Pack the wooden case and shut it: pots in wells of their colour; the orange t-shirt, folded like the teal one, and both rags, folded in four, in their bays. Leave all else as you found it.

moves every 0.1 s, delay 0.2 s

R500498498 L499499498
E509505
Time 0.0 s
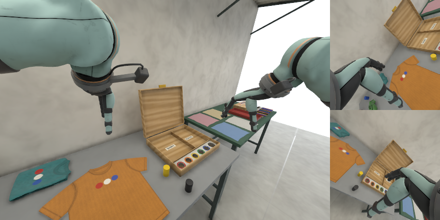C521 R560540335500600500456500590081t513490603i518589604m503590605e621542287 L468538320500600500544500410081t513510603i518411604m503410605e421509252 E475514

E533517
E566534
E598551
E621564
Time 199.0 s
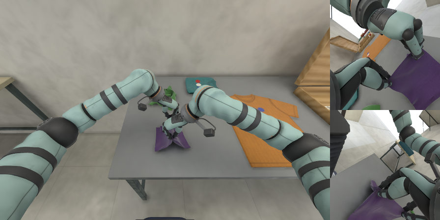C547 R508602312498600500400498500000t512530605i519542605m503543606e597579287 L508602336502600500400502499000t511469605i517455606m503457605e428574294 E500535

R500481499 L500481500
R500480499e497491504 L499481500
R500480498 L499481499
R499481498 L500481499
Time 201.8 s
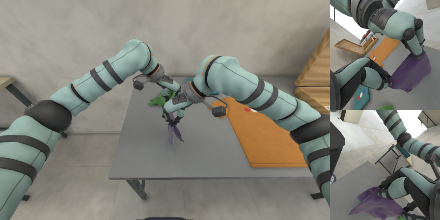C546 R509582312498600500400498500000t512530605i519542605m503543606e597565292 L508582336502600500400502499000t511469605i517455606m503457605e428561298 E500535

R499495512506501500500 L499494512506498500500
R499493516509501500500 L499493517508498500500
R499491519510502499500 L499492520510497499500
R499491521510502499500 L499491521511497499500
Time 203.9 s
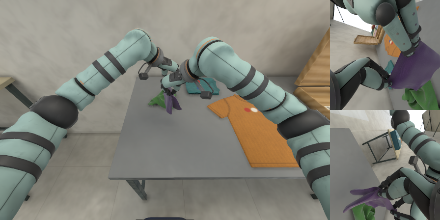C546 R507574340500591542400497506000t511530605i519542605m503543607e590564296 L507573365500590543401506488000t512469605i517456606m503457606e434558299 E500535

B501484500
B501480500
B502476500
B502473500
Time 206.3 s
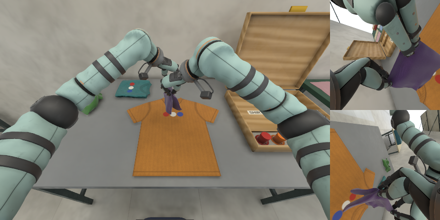C546 R507574341500591542400498507000t511530605i519542605m503544607e590564296 L507573365500590543401506488000t512469605i517456606m503457606e434558299 E500535

B505426500
B505426501
B505427501
B505427500
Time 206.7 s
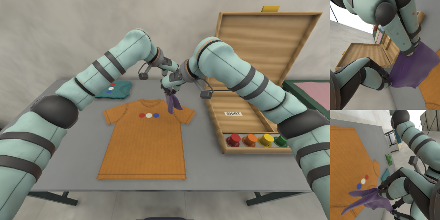C546 R507574341500591542400498506000t511530605i519542605m503544607e590564296 L507573365500590543401506488000t512469605i517456606m503457606e434558299 E500535

B505428500
B505429500
B505430500
B505431501
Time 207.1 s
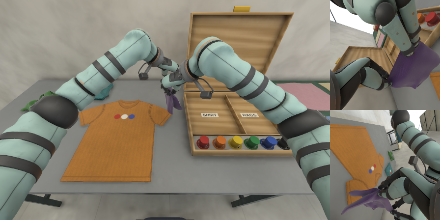C546 R507574341500591542400497506000t511530605i519542605m503544607e589564296 L507573365500590543401506488000t512469605i517456606m503457606e434558299 E500535

B504433501
B504435500
B504437500
B504439500
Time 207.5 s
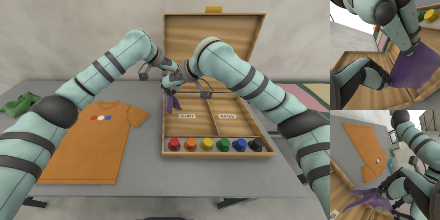C547 R507574341500591542400497506000t511530605i519542605m503544607e589564295 L507573365500591543401506488000t512469605i517456606m503457606e433558299 E500535

B504442500
B504445501
B504447501
B504450500
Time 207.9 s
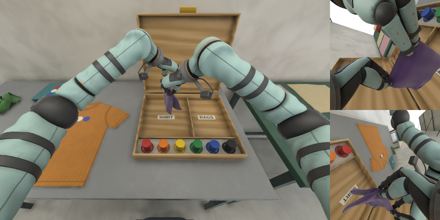C546 R507574341500591542400497506000t511530605i519542605m503544607e589564296 L507573365500590543401506488000t512469605i517456606m503457606e433558299 E500535

B503453500
B503456500
B503460500
B502464500
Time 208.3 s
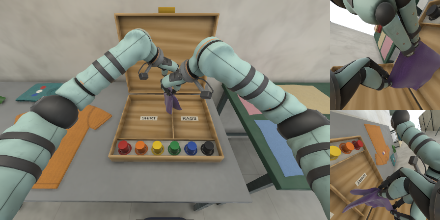C547 R507574341500591542400497506000t511530605i519542605m503544607e589564295 L507573365500591543401506488000t512469605i517456606m503457606e433558299 E500535

B502467500
B502471500
B502475501
B501479500
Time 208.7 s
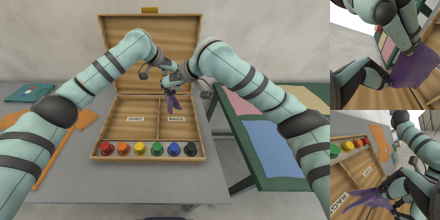C547 R507574341500591542400497506000t511530605i519542605m503544607e591564296 L507573365500591543401506488000t512469605i517456606m503457606e435558299 E500535

B501482500
B501486500
B501491500
B500495500
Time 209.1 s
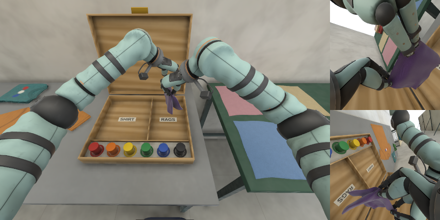C547 R507574341500591542400497506000t511530605i519542605m503544607e590564296 L507573365500591543401506488000t512469605i517456606m503457606e434558299 E500535

hold
hold
hold
hold
